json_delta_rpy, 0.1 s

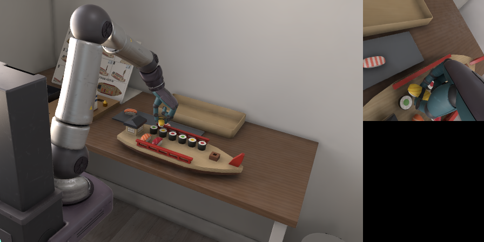R 515 -33 109, -10 18 -98, 52 -83 -21, 9, tips 15 30 124, 15 64 126, 7 44 69, -10 41 61, -21 40 55. Base. Camera -534 -589 721, 81 37 -46, 46 -88 10

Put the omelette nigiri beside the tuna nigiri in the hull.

{"arm": {"position": {"x": -9.2, "y": -10.7, "z": -0.1}, "rotation": {"roll": -0.1, "pitch": 0.1, "yaw": -4.2}, "grip": 0.00}}
